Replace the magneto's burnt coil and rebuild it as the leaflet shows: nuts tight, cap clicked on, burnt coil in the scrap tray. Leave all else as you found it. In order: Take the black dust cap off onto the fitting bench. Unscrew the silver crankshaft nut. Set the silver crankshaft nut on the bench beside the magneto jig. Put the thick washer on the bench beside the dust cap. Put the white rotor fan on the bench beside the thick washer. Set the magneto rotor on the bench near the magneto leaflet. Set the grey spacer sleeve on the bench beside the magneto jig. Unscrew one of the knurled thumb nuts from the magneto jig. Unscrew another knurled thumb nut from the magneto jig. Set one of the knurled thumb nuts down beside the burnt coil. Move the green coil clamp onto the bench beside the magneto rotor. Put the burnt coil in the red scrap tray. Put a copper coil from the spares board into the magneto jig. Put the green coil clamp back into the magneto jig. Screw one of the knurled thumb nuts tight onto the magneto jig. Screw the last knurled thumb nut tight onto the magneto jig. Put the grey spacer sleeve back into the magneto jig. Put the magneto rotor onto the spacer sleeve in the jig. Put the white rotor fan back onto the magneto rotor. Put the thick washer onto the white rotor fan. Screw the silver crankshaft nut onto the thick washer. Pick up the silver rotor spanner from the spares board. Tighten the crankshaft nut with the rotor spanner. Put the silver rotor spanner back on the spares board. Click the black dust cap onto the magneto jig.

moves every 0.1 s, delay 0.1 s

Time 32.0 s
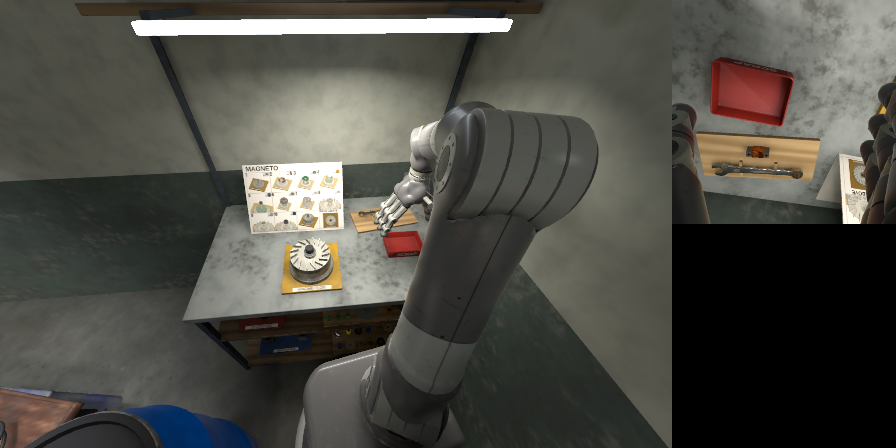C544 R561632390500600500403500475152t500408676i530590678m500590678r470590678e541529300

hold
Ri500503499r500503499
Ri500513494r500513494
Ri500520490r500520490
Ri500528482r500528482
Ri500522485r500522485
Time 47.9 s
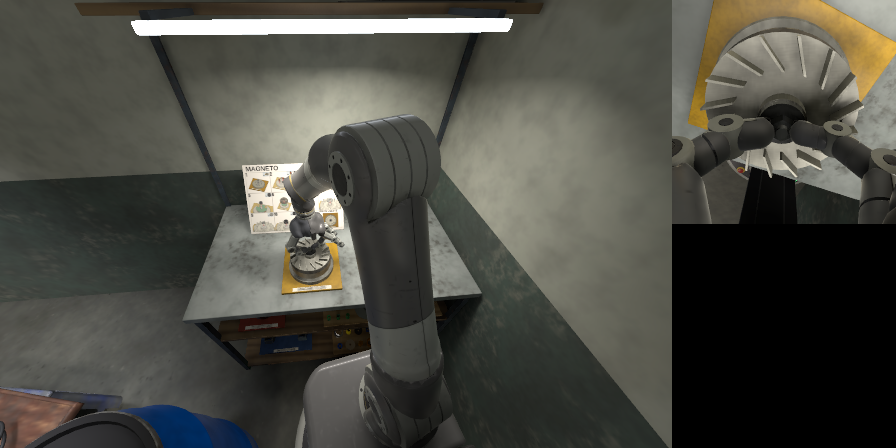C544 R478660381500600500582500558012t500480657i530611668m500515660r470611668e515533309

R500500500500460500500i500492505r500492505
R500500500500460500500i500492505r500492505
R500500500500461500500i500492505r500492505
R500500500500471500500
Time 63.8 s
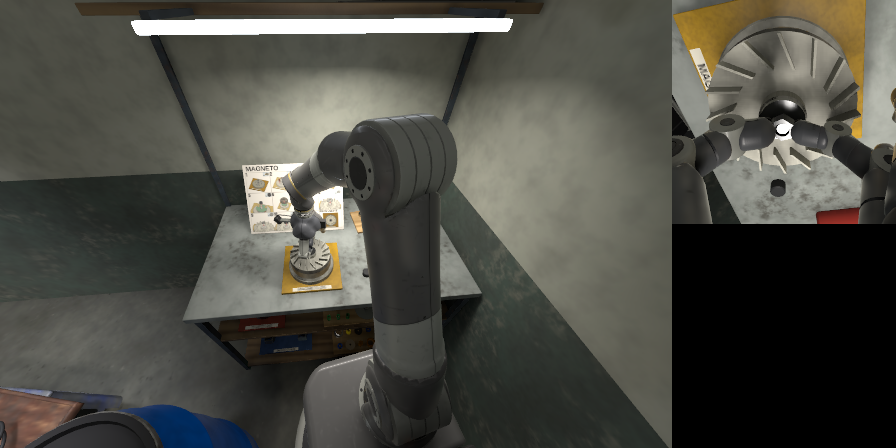C544 R477658381500600500504500600012t500481657i530599675m500516660r470602674e519533311

R500500500500453500500m500477485r500499500
R500499500500449500500
R500499500500449500500
R500499500500449500500r500497501
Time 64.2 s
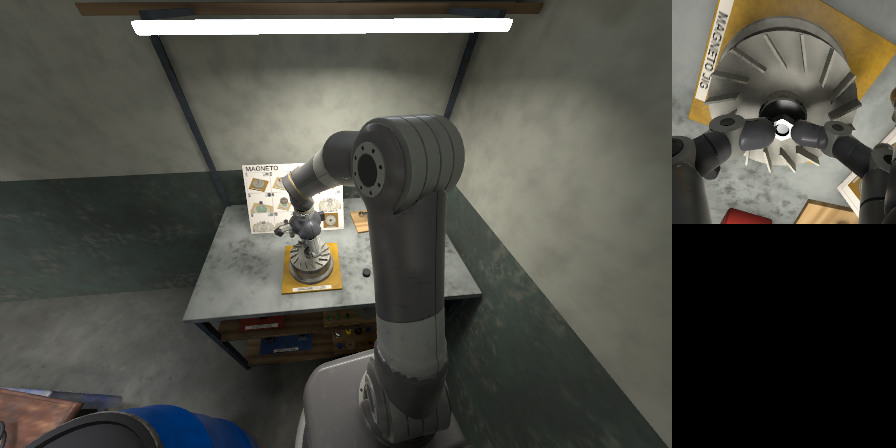C544 R477658381500600500436500577012t500481657i530599675m500516660r470601674e522533312

R500499500500449500500r500496502
R500499500500449500500
R500499500500449500500r500496502
R500499500500449500500
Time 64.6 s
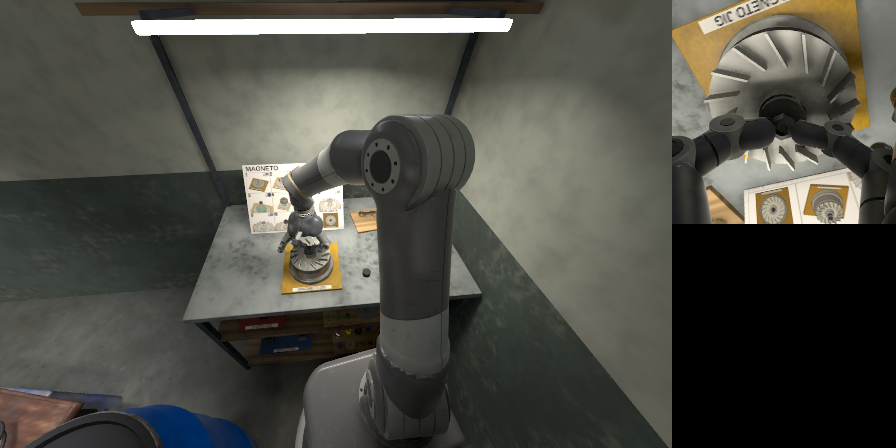C544 R477658381500600500400500508012t500481657i530599675m500516660r470597675e526534314

R500497500500449500500e512502506
R500495500500452499500
R503493498500457500500
R515491489500472500500
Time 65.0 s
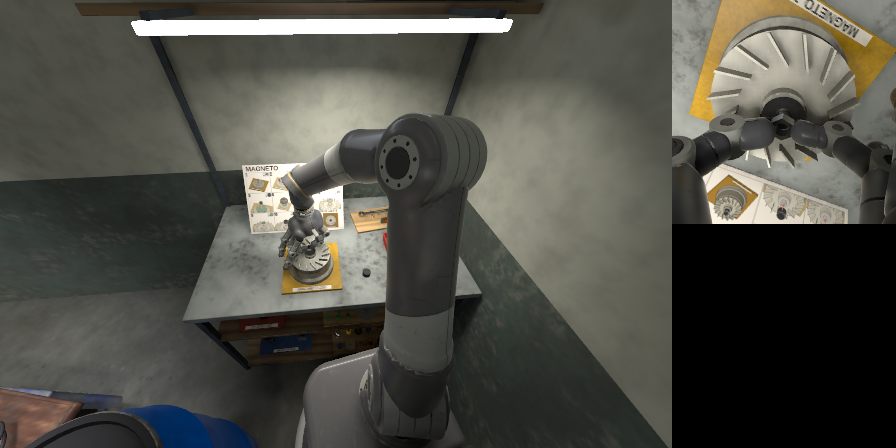C544 R477656380500600500422500437012t500481657i530599675m500516660r470595676e531534315

R530491479500487500500
R539497473500493500500
R542506472499494500500
R540515474499495500500
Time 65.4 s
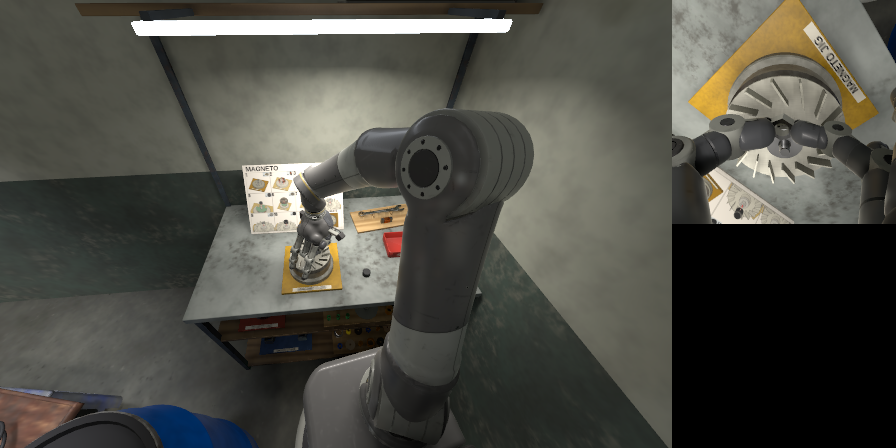C544 R491654371500600501439500421012t500481657i530599675m500516660r470595676e534528300

R534523477499496499500
R520536487500497499500
R506546496
R500544500
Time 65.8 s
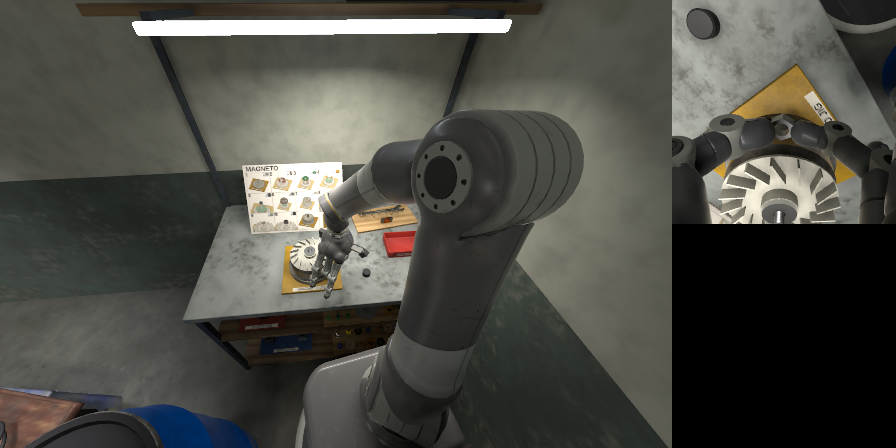C544 R503667363500600500444500417012t500481657i530599675m500516660r470595676e536529304

R499535500
R499524499
R499516500
R500508500
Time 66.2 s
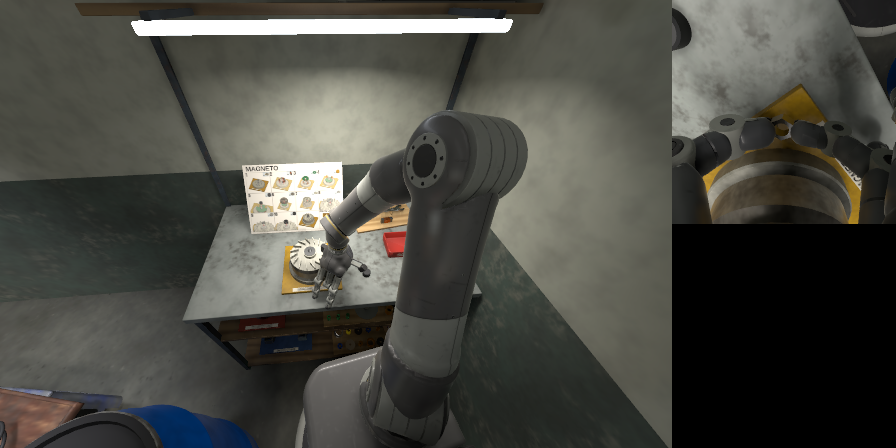C544 R503681363500600500443500418012t500481657i530599675m500516660r470595676e537534314

R500502500500500500500
Rt500513494m500476484
hold
Rt500510495m500481488
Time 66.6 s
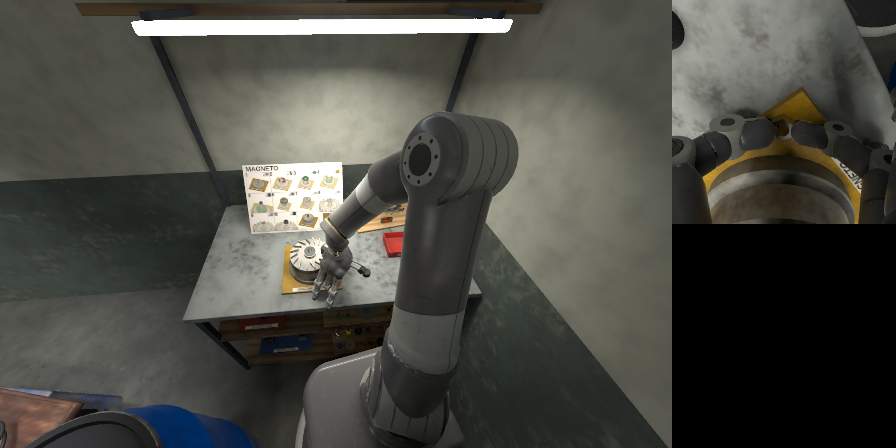C544 R503682363500600500443500418012t500481657i530599675m500516660r470595676e537534315

R500500500t500504499m500493497
Rt500499500m500501500
R500499500t500498500m500502500
R500498501t500496500m500504500
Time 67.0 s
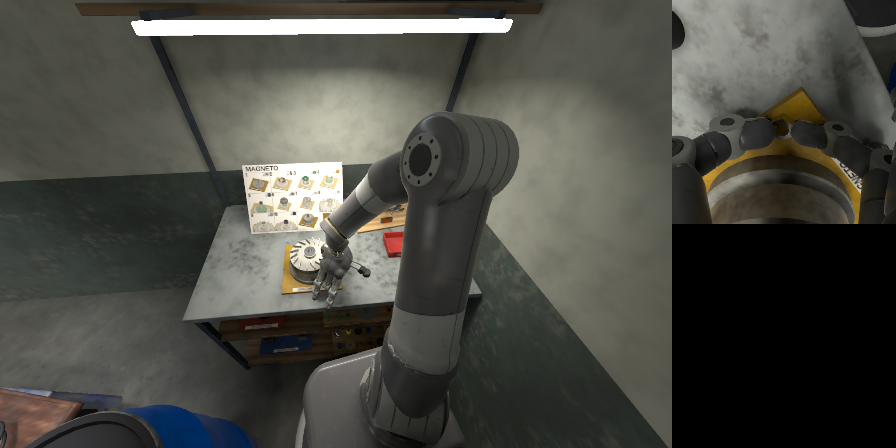C544 R503682363500600500443500418013t500480657i530599675m500516660r470595676e537534314

R500497501t500495500m500505500
R500493500t500488501i500512492m500512500r500514492
R500482500t500486501i500519488m500516500r500522487
R500470500i500519487m500513500r500523486
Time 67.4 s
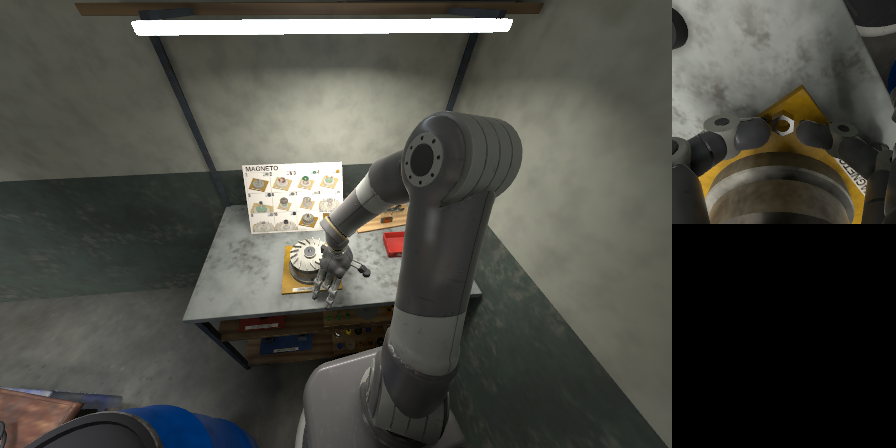C544 R503679363500600500444500417028t500473658i530604672m500524660r470601674e537532311

R500458500i500514490r500516489
R499452500500502500500r500510492
R492454505499512500500t500498500i500508493
R484462511499523500500i500505496r500504496
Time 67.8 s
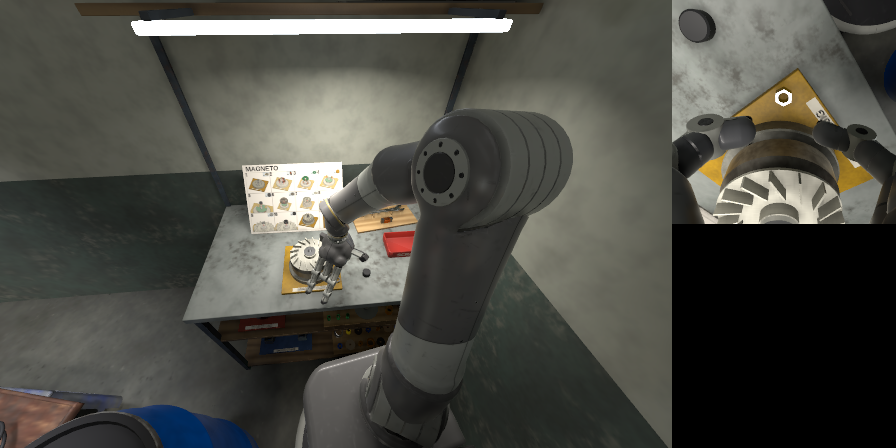C544 R502661364500600501440501420047t500464658i530620661m500535660r470621660e534527295

R479477516499531500500i500504496
R476489517499535500500r500502498
R473495518500538500500
R472495519500540500500
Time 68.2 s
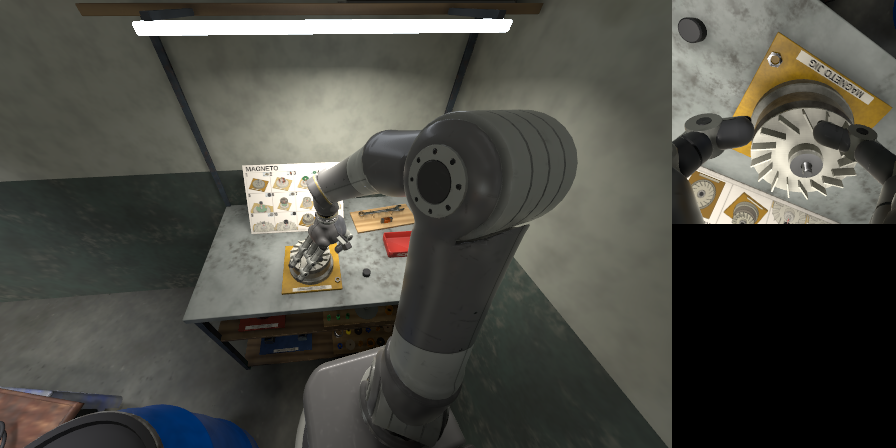C544 R492651370500600500410500457048t500463658i530624658m500535660r470621660e532528300

R472494519500541500500r500505496
R472496519500541501500
R477508515501533501500r500503497
R484522511501523500500
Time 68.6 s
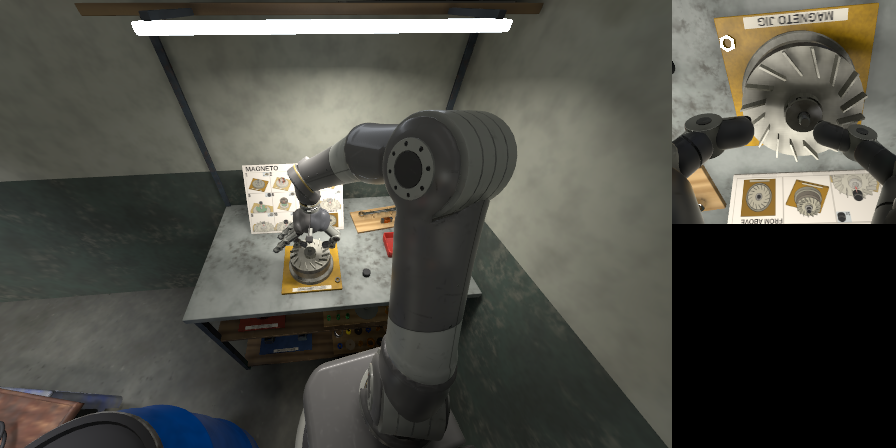C544 R480650379500600500402500518048t500463658i530625657m500535660r470625657e528532310

R492526506500512500500
R498522502
R500514499501500501500
R500507499
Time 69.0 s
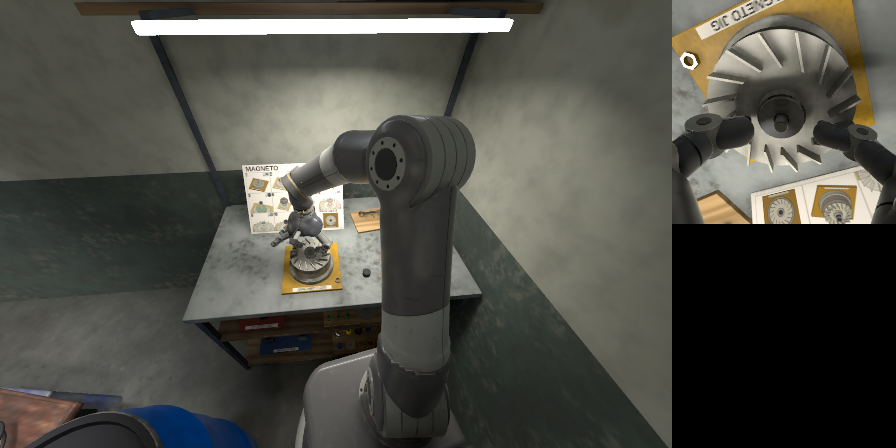C544 R477660381500600499406501534048t500463658i530625657m500535660r470625657e526535317

hold
hold
hold
Rt500504500m500495500
hold
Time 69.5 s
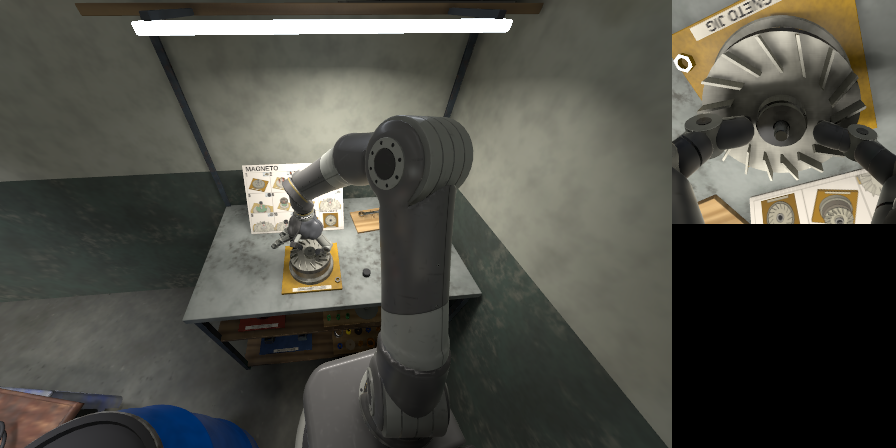C544 R477661381500600500406500534048t500463658i530625657m500535660r470625657e526535316

Rt500504500
Rt500504500m500495500
Rt500506500m500495500
Rm500495500
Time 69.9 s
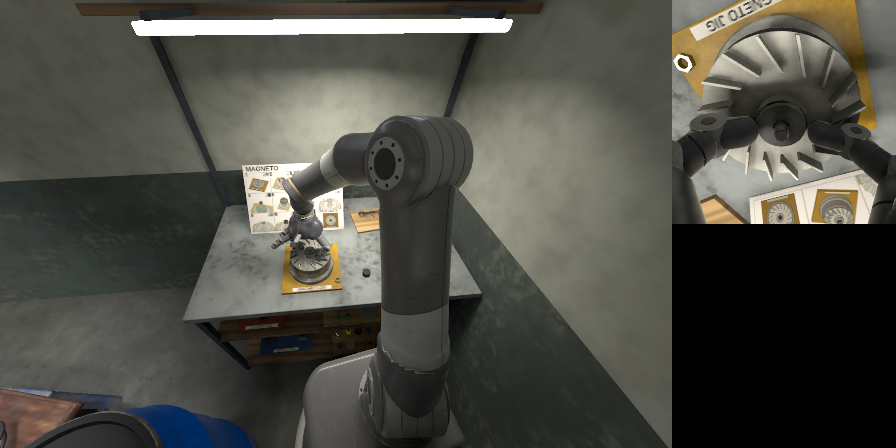C544 R477661381500600500406500534037t500468658i530625657m500529660r470625657e526535316

Rt500499500m500495500
Rt500500499m500497499r500499501
Rt500502498i500495504m500494497r500495504
Ri500493506m500496497r500493506
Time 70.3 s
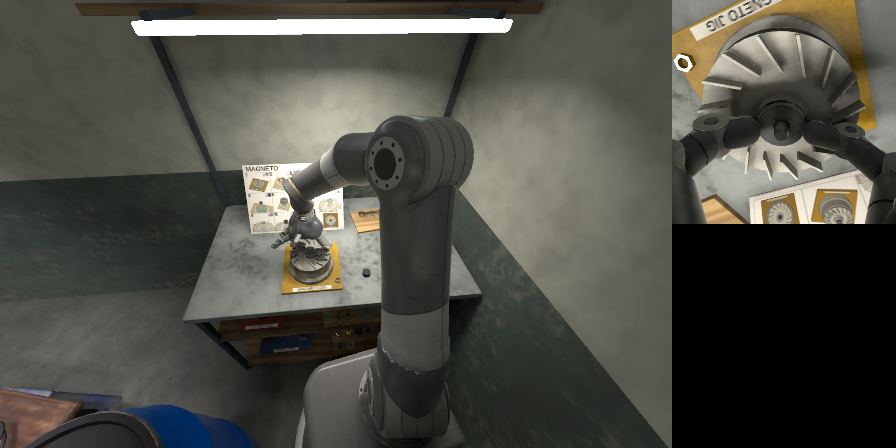C544 R477661381500600500406500534034t500468658i530624657m500525660r470624658e526535316

R501499500t500505498i500493506m500495498r500493506
R501496500i500492506r500492506
R500492500i500492506m500494498r500492506
R499489500t500505498i500492506m500493497r500492506
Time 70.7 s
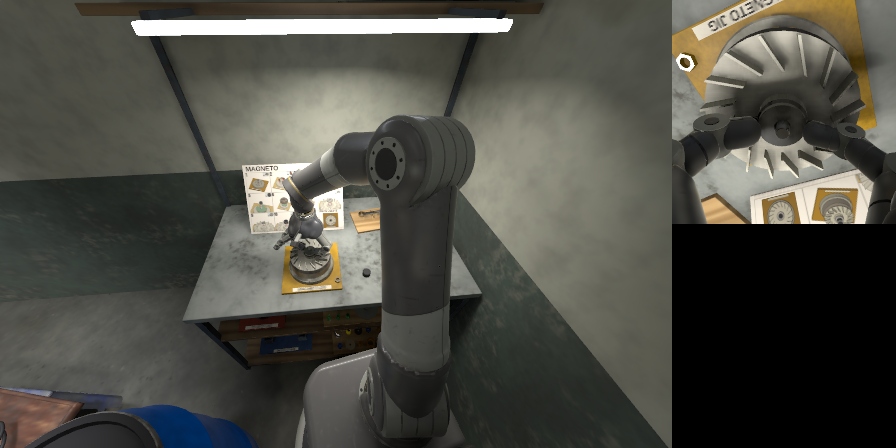C544 R477659381500600500406500534033t500469658i530614665m500526660r470614665e526535315

R500488500i500492505r500492505
R500492500i500492505r500492505
R501492500i500492505r500492505
R505485500500502500500i500492505r500492505
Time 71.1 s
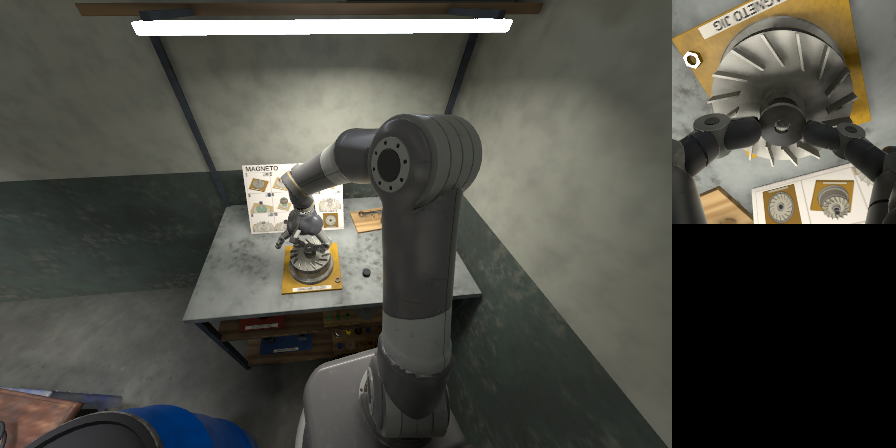C544 R477655381500600500406500534033t500469658i530605671m500526660r470605671e527533313

R515482498500505500500i500492504r500492504
R532490495500510500500
R545500494499515500500
R550505493499516500500i500497501r500496501
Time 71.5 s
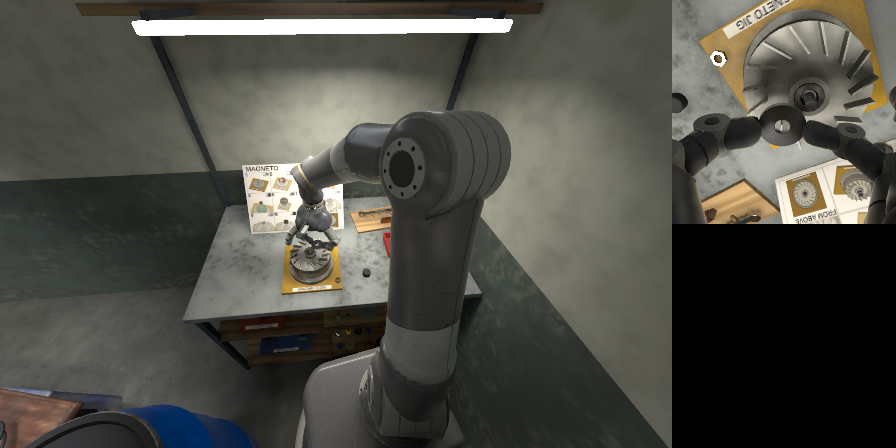C544 R490651379500600500412500547033t500469658i530597675m500526660r470597675e530530305

R551508493500516500500
R551509493500517499500
R551508493500517499500
R551508493500517500500
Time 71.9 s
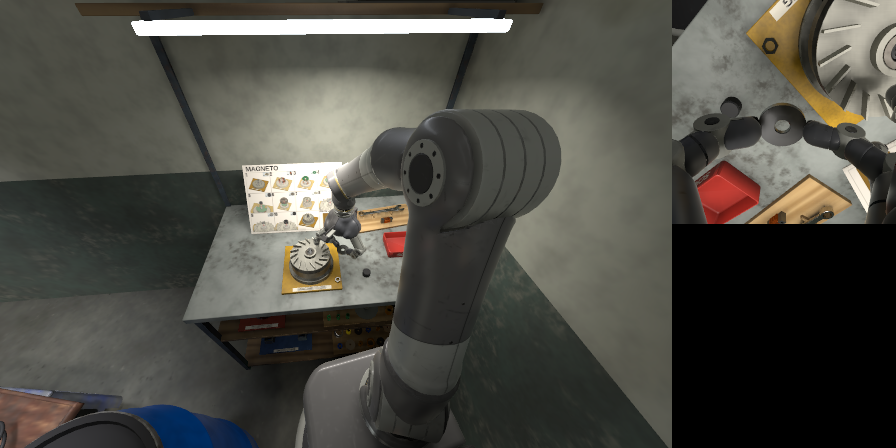C544 R513654376500600500427500568033t500469658i530595676m500526660r470594676e533528298

R548513493500515500500
R538526494499512499500
R526537496499509499500e513507521
R512543498
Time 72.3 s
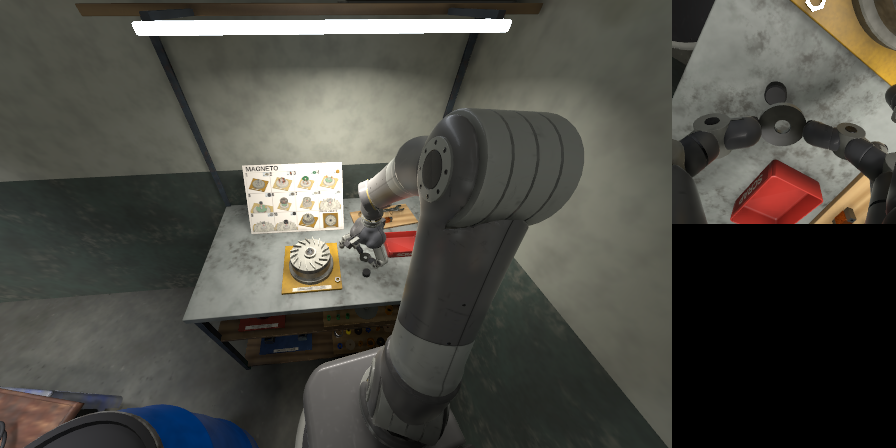C544 R530665373499600499442500581033t500469658i530595676m500526660r470594676e538529302

R503541499
R498531500
R499520500
R500511500
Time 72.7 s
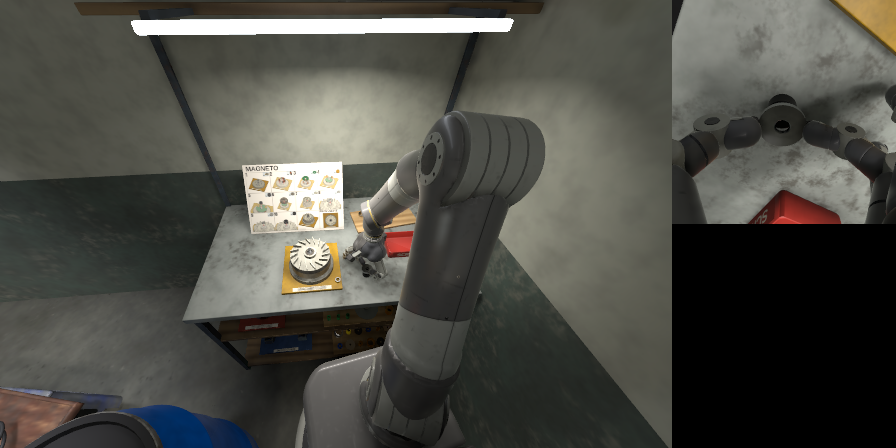C544 R531680373500600499442501582033t500469658i530595676m500526660r470594676e541533313

R499506500
hold
hold
hold
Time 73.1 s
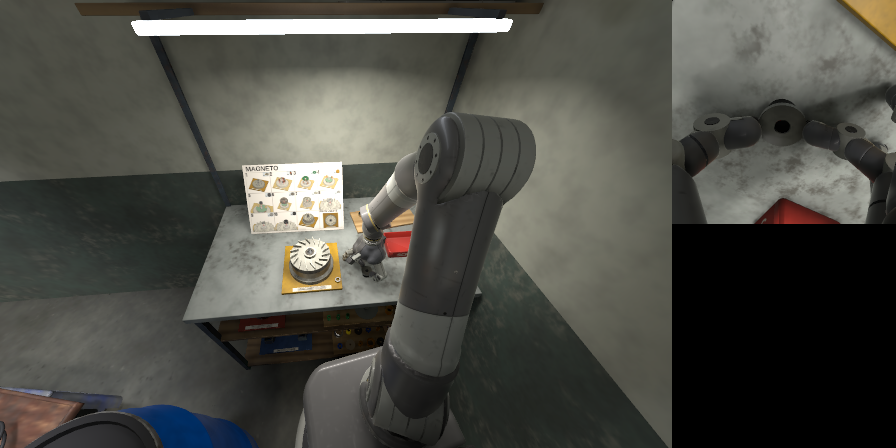C544 R530681373500600500442500581033t500469658i530595676m500526660r470594676e541534314

R500499500m500494498
Rt500502499m500497499
Rt500499500m500501500
R500501500t500498500m500502500
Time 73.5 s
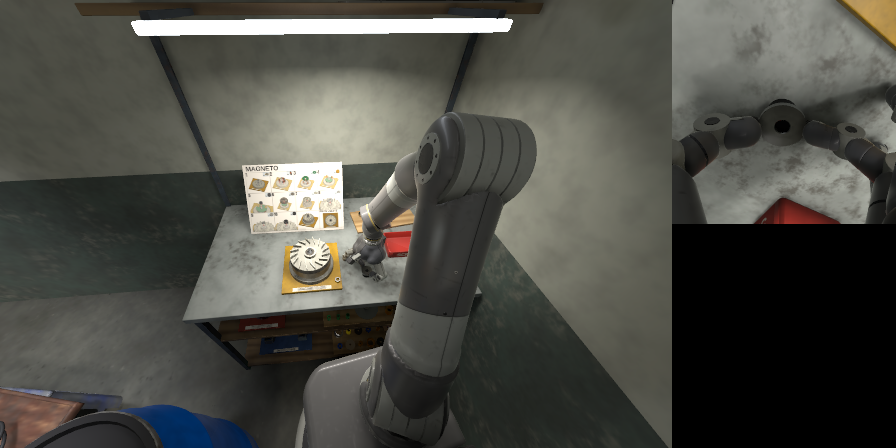C544 R531681373500600500442500581033t500469658i530595676m500526660r470594676e541534313

R500500500t500496500m500504500
R500497500t500493501i500508496m500508500r500509496
R500489500i500519490m500508501r500519490
R500480500501500500500i500520488r500518490
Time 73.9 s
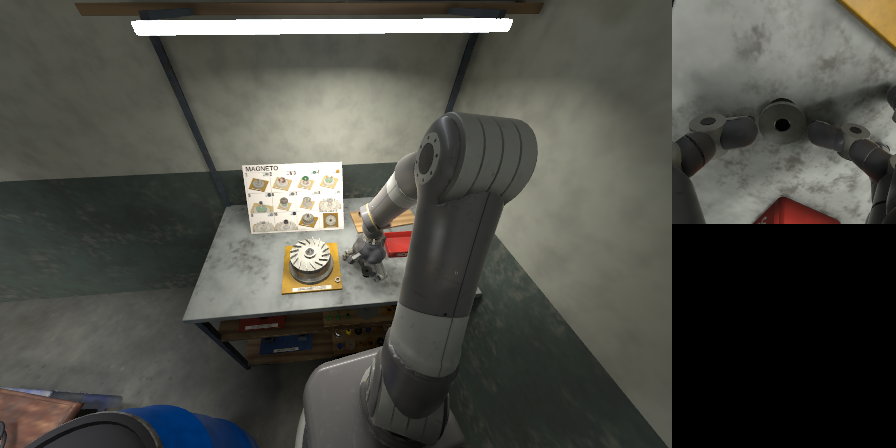C544 R531679373500600500442500581045t500464658i530602673m500532660r470602673e540533312

R500467500t500498501i500518488m500503501r500516490
R498457500i500513490r500513490
R487456502500497501500r500511492
R473463504500494501500i500505495r500508494
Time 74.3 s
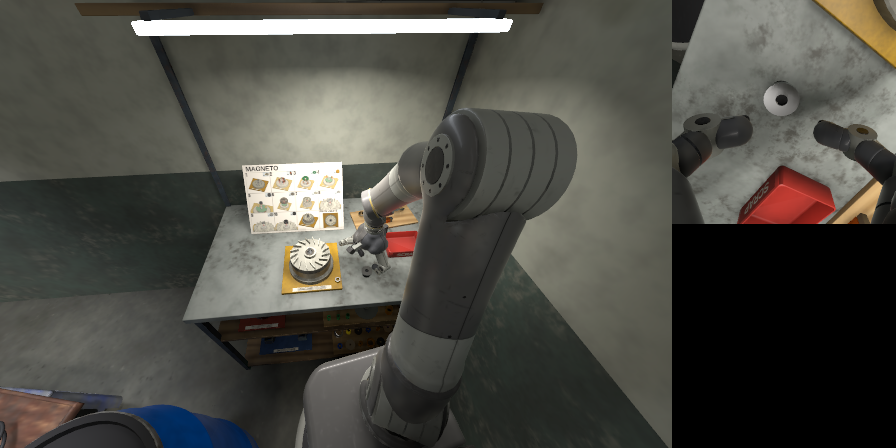C544 R528662374499600502440498580050t500462659i530622659m500535661r470620661e537528299

R460476506499492500500
R451489507499490500500i500502498r500501499
R448494508499488500500
R447494508500488500500
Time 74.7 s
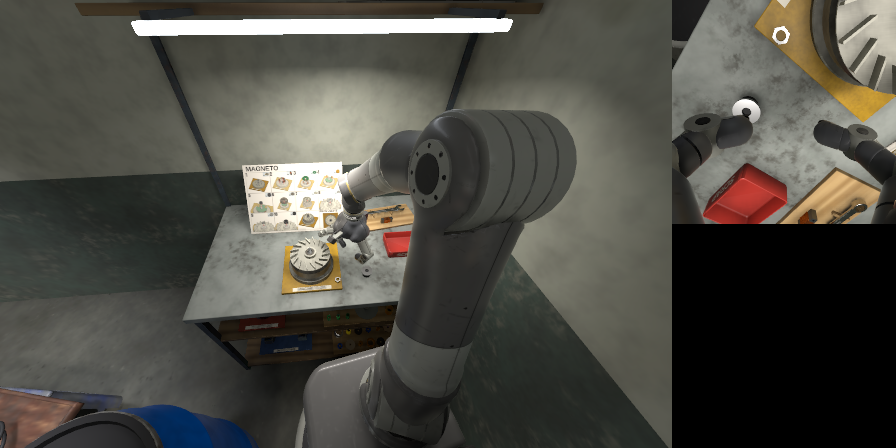C544 R508655376500600501429499570050t500462660i530625656m500535661r470623658e533528299

R447494508500489501500r500502498
R448494507500489501500
R452495507500490501500
R460496506501491500500
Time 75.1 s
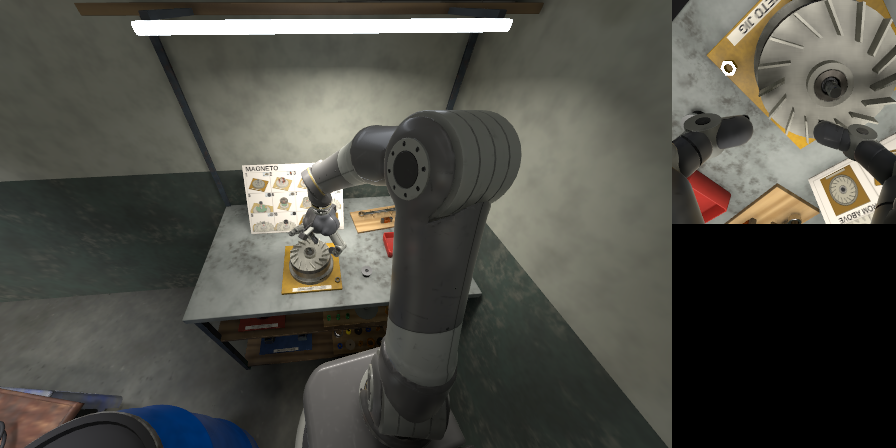C544 R485652380499600500418499558049t500462660i530625656m500535661r470622659e529531307

R473497504501494500500
R485498502500497501500
hold
R500500500
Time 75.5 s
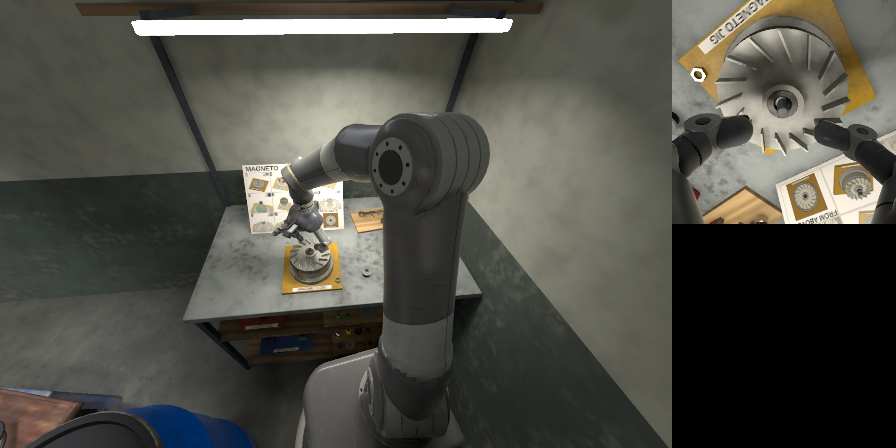C544 R477651381499600500415499552049t500462660i530625656m500535661r470622659e526532311

hold
hold
R500500500m500501501
Rt500494506i500495504m500507506r500499501
Rt500478516i500484512m500524516r500488509
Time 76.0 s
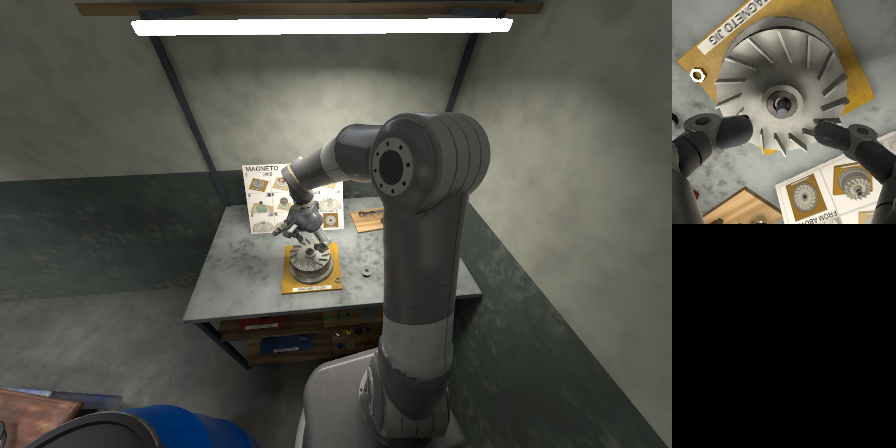C544 R477651381499600501415499553052t500461660i530624657m500537663r470622659e526532310

Rt500457518i500473518m500537517r500481513
Rt500455511i500471517m500542511r500473516
Rt500468503i500479511m500528503r500478511
Rt500482498
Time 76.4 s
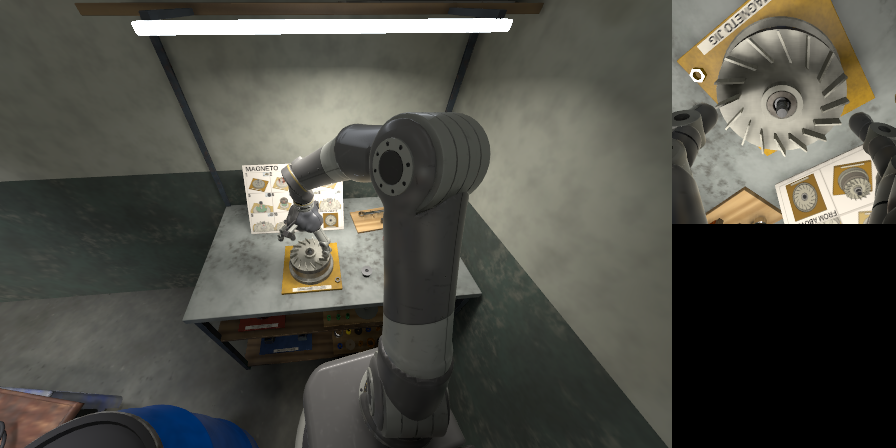C544 R477651381499600501415499553143t500416678i530595676m500582679r470597675e526532310

Rt500491498i500496502m500509499
Rm500506499r500498501
R500501500
R500506500e503502505
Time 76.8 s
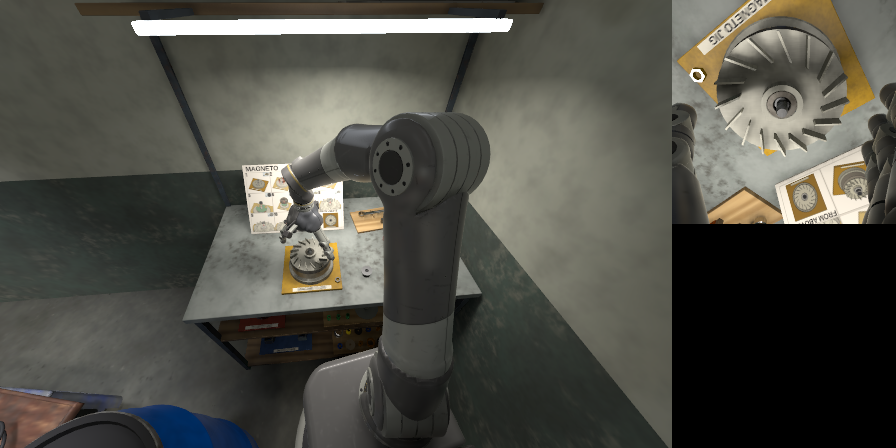C544 R477651381499600501415499553152t500407676i530591678m500590678r470591678e526532310

R500513500
R500520500
R500524500
R500520500
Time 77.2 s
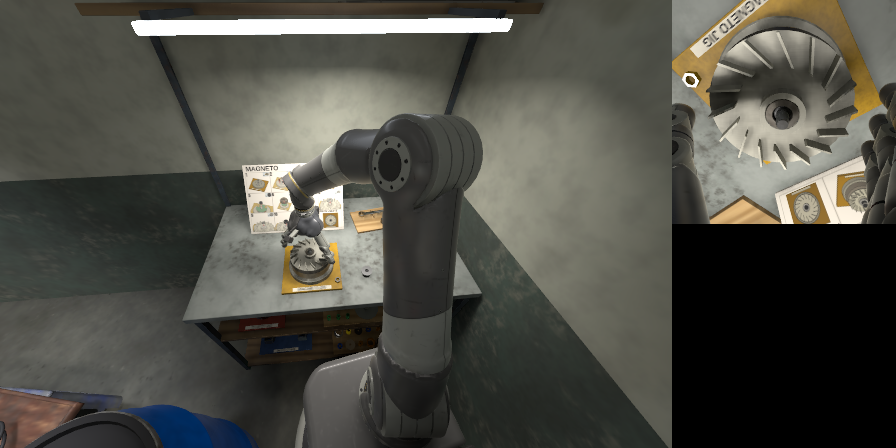C544 R477660381499600500415499553152t500407676i530591678m500591678r470591678e527535316

R500513500
R500506500
hold
hold
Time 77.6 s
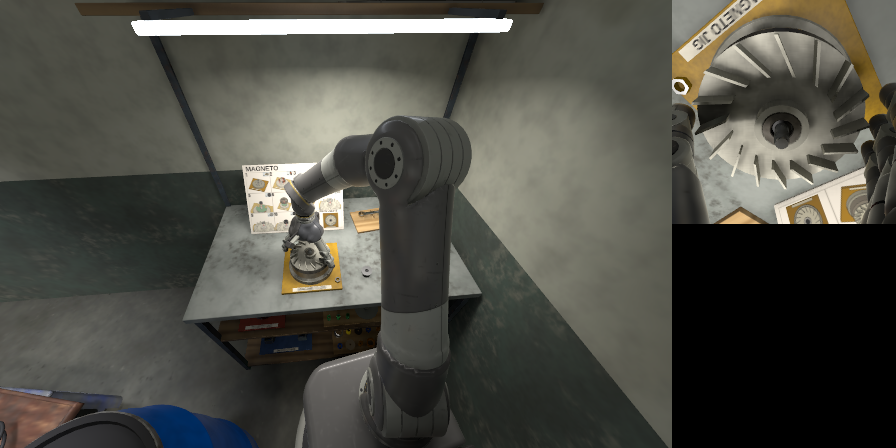C544 R477663381499600501415499553152t500407676i530591678m500591678r470591678e526536317

hold
Rt500506500i500494500m500495500r500495500
hold
Ri500495500r500495500
Rt500504500i500495500m500496500r500496500
Rt500504500i500495500m500496500r500495500
Ri500495500m500496500
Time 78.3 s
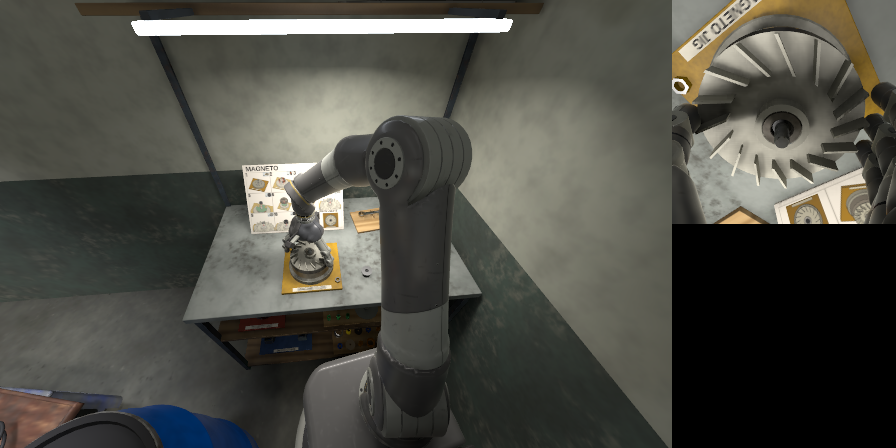C544 R477663381499600501415499553144t500415676i530581678m500582679r470582678e526536317

Rt500498500i500496500m500496500r500496500
R500500500i500495500m500500499r500496500
Rm500501500r500496500
Ri500496500r500496500
Ri500496500r500496500
Ri500501500r500496500
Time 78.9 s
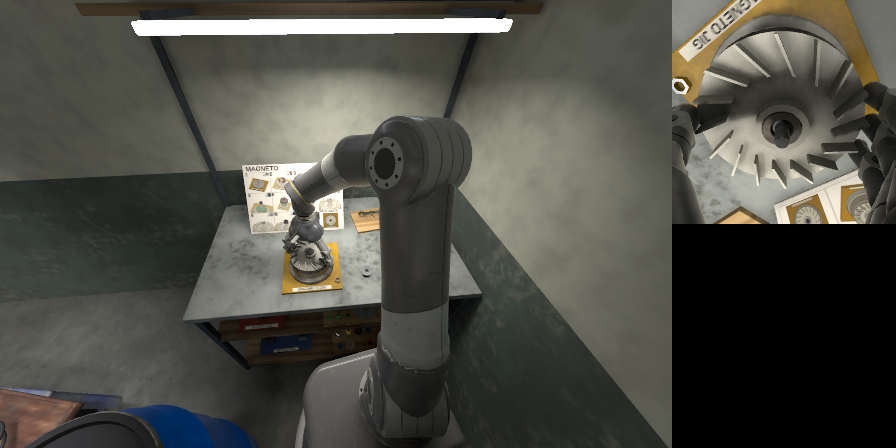C544 R477663381499600501415499553147t500412676i530575678m500582678r470575678e526536317

Ri500501500r500496500
Rt500502500i500499500r500501500
Rt500510502i500495501m500497501r500498501
Rt500517504i500492501m500493502r500494501
Rt500521504i500489501m500490502r500489501
Ri500488502m500491502r500488502
R500496500t500520504i500487502m500490502r500487502
R500489500
R500479500
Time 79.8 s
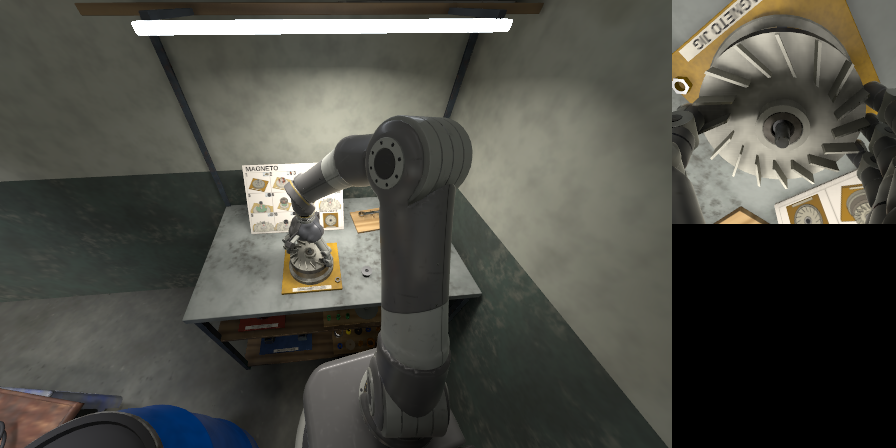C544 R477662381499600500415499553140t500416677i530574678m500580679r470573678e527535316

R500469500r500488501
R505466499500501500500
R515469497500503500500
R526481496500504500500
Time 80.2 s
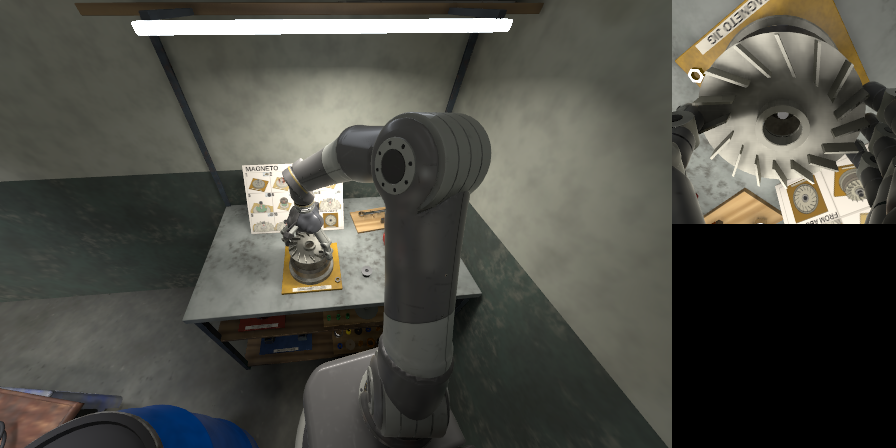C544 R478651381499600501415498553140t500416677i530574678m500579679r470573678e528532310

R534497495499505500500
R539508495499505500500
R540510495500505499500
R541510494500506499500
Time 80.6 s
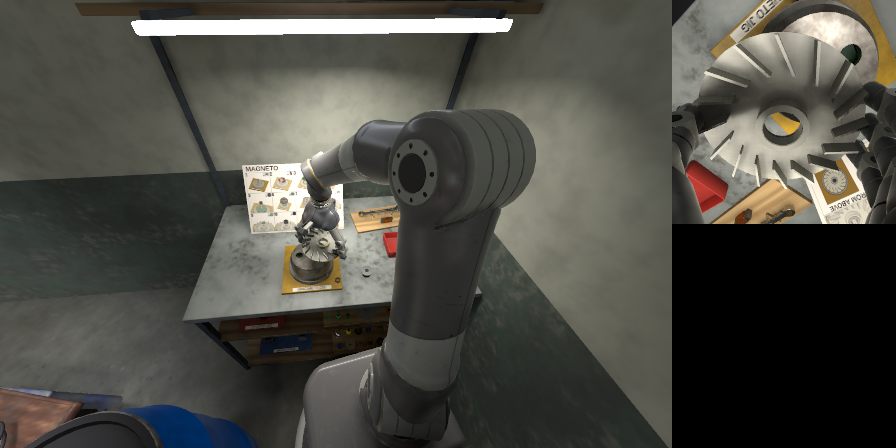C544 R494648378498600501420498560140t500416677i530574678m500579679r470573678e531528300

R540510494499506500500
R540510495499506500500
R539509495500506499500
R539510494500505499500
